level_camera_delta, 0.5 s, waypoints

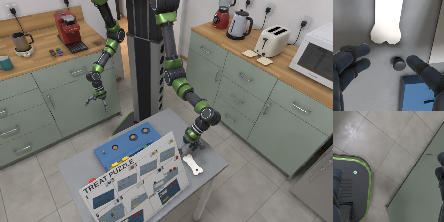R -465 1105 1116, -33 92 -20, -93 -29 21, 126, tips 0 -75 146, 12 74 147, -12 74 147. L 143 910 627, -11 99 0, -85 -9 -51, 50, tips 0 34 145, 12 -33 147, -12 -33 147. Base. Camera 1826, 3 71 70, 100 -4 0

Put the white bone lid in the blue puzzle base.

R500500500t500500500i500500500m500500500 L541532435500502488500t500500500i500501500m500500500 B500500500
